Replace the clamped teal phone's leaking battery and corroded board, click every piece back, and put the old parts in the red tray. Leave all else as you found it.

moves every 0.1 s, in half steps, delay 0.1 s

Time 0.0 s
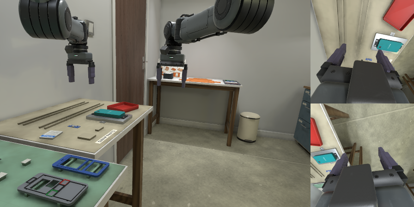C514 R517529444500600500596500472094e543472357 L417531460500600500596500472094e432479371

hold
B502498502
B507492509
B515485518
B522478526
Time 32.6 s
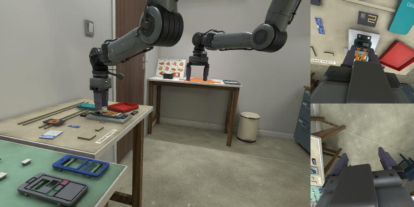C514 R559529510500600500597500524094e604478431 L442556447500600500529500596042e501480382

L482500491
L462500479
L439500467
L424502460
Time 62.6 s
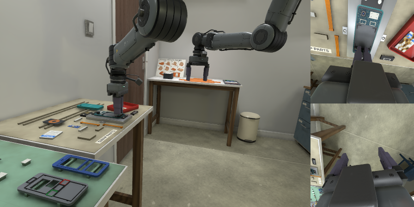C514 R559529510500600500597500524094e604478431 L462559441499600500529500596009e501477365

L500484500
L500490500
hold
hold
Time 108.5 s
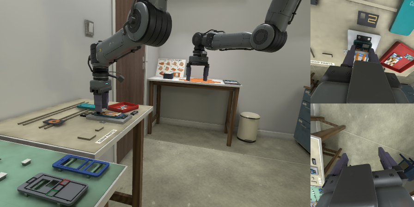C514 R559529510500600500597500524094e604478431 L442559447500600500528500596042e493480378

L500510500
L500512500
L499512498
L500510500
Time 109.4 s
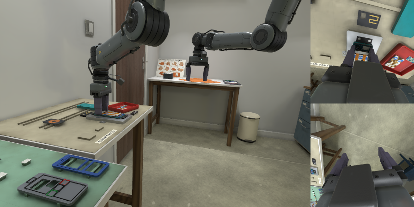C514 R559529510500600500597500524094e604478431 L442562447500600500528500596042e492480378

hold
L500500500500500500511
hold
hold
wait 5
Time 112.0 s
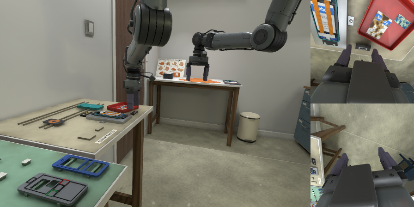C514 R559529510500600500597500524094e604478431 L476560465500600500528500596063e493480379

L503506501
hold
hold
L500508500500502500500
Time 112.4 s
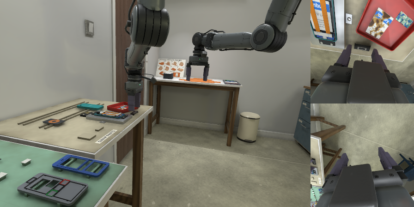C514 R559529510500600500597500524094e604478431 L476561465500600500528500596063e493480380

L500516500
L500520500
L498520501
L498516501
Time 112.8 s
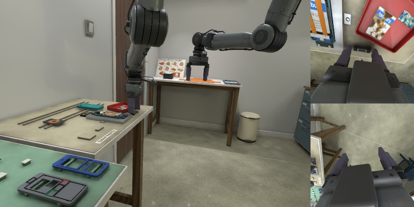C514 R559529510500600500597500524094e604478431 L476565465500600500529500596063e492480381

L500512500
hold
hold
L500500500500500500460
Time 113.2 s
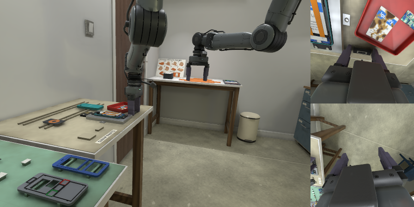C514 R559529510500600500597500524094e604478431 L476566465500600500529500596063e492480381

L500500500500500500460
L500500500500500500460
L500500500500500500460
L500500500500500500490
L500500500500500500490
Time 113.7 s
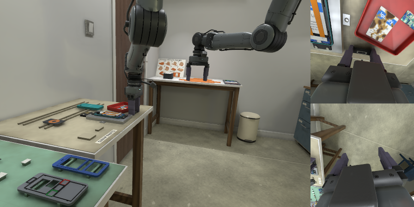C514 R559529510500600500597500524094e604478431 L476566465500600500529500596052e492480381

L500496500500500500490
L500482500
L499468498
L491458486
L481458468
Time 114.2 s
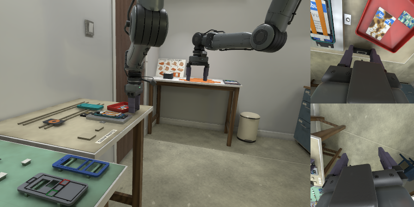C514 R559529510500600500597500524094e604478431 L476561464500600500529500596052e494480378

L469474443
L459488427
L456498424
L459502432
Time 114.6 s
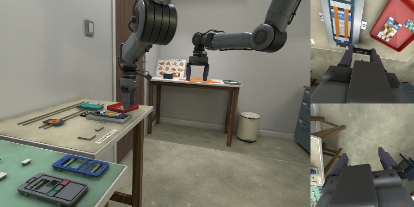C514 R559529509500600500597500524094e604478431 L469556451500600500529500596052e499478368

L469508449500498500500
L479512469
L491508486
hold
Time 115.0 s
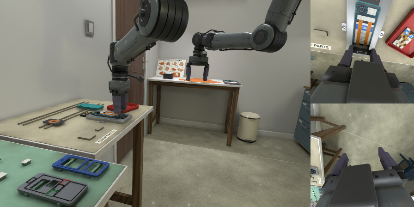C514 R559529510500600500597500524094e604478431 L463558441500600500528500596052e501477364

L500500500
hold
L500502500
L500506500
L498510501
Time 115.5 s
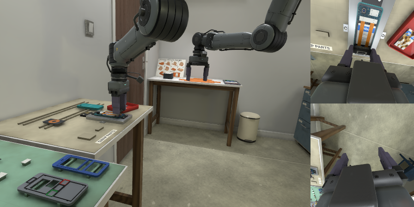C514 R559529510500600500597500524094e604478431 L463558441500600500528500596052e501477364

L498510501
L500510500
L502514499
L500514500
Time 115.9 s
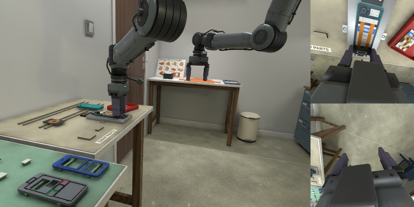C514 R559529510500600500597500524094e604478431 L463561441500600500528500596052e500478364

L502512499
L501514497
hold
hold
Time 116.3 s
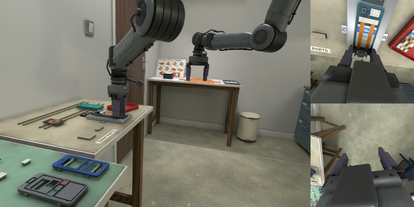C514 R559529510500600500597500524094e604478431 L462561441500600500528500596052e499477364

hold
L502506499
L500500500
hold
L500502500500500500511
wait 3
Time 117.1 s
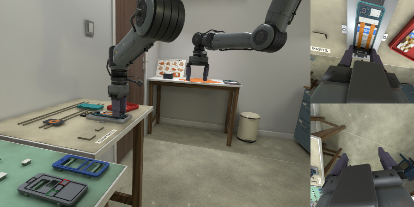C514 R559529510500600500597500524094e604478431 L462561441500600500528500596052e499478364

hold
hold
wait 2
L498484501
L490470503
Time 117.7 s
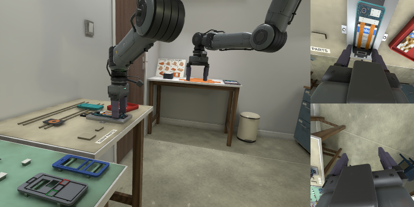C514 R559529510500600500597500524094e604478431 L462561441500600500528500596063e500478364

L468472511
L441482519
L422492526
L413498529
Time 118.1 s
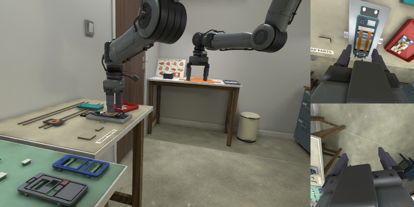C514 R559529510500600500597500524094e604478431 L453556444500600500528500596063e499479372

L410500527
L410500527e440500555
L414502526
L421506524
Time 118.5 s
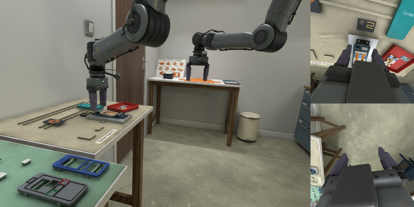C514 R559529510500600500597500524094e604478431 L433556450500600500528500596063e486479385

L446518516
L471524507
L490516503
L498506501
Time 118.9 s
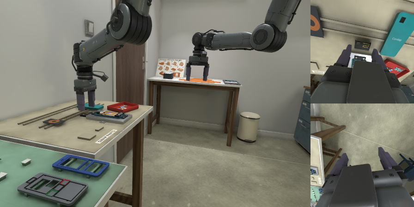C514 R559529510500600500597500524094e604478431 L423560453500600500528500596063e479478389

hold
hold
L500508500
L502518499500502500500
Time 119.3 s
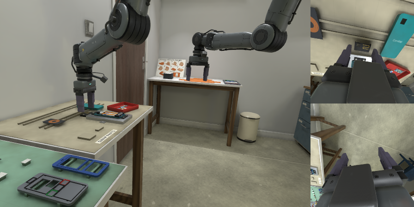C514 R559529510500600500597500524094e604478431 L423561453500600500528500596063e479478389

L500522500
L500520500
L501514502
L501510502
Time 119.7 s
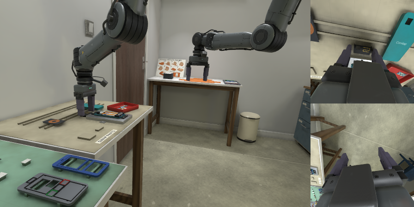C514 R559529510500600500597500524094e604478431 L423565453500600500529500596063e477478390

L500506500
hold
hold
L500500500500500500460
L500500500500500500460
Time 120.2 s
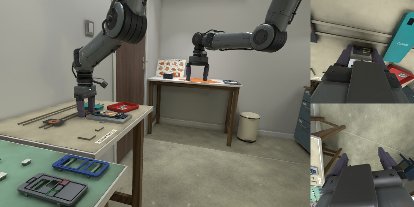C514 R559529510500600500597500524094e604478431 L423566453500600500529500596063e477478390

L500500500500500500460
hold
L500500500500500500460
L500500500500500500490
L500496500500500500490
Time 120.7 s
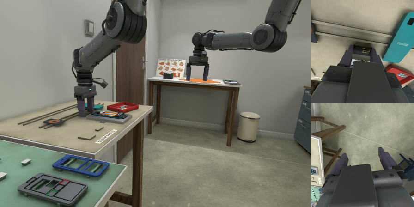C514 R559529510500600500597500524094e604478431 L423566453500600500529500596052e477478390

L502482499500500500490
L506466498
L523458493
L544458486
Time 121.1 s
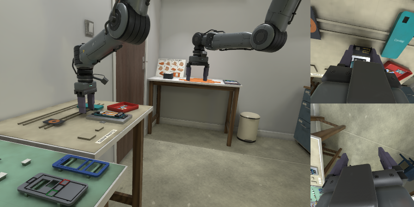C514 R559529510500600500597500524094e604478431 L425559452500600500529500596052e481479388

L565474481
L573492478500498500500
L559506481
L538512488
